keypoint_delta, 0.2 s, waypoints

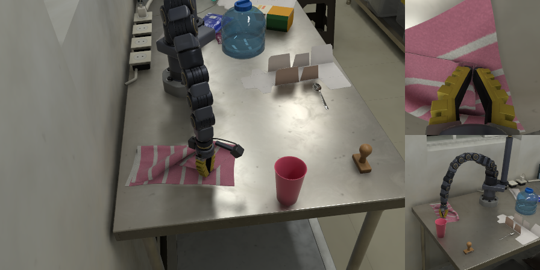R -47 771 702, -2 100 -3, -53 -3 -84, 0. Camera 791, -5 68 74, 100 7 0

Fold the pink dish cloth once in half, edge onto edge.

R508456502501499514505501512
